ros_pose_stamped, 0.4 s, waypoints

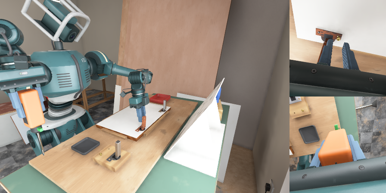R 312 -290 254, 13 0 -99, -1 -100 0, 42. L 437 120 78, 15 -1 -99, 0 100 -1, 22. Base. Camera 805 -474 430, -48 82 -32, 86 51 -1
right_pose: {position: {x: 0.3124, y: -0.2896, z: 0.2545}, orientation: {x: -0.998, y: 0.003, z: -0.063, w: 0.000}}
right_gripper: {position: 0.0419}
left_pose: {position: {x: 0.4366, y: 0.1198, z: 0.0785}, orientation: {x: 0.000, y: 0.997, z: -0.007, w: 0.077}}
left_gripper: {position: 0.0219}
base: {forward: 0.0000, left: 0.0000, turn_left: 0.000}

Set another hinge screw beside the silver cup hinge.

right_pose: {position: {x: 0.3123, y: -0.2895, z: 0.2555}, orientation: {x: -0.998, y: 0.003, z: -0.063, w: 0.000}}
right_gripper: {position: 0.0322}
left_pose: {position: {x: 0.4352, y: 0.1196, z: 0.0559}, orientation: {x: -0.001, y: 0.997, z: -0.006, w: 0.077}}
base: {forward: 0.0000, left: -0.0001, turn_left: 0.000}
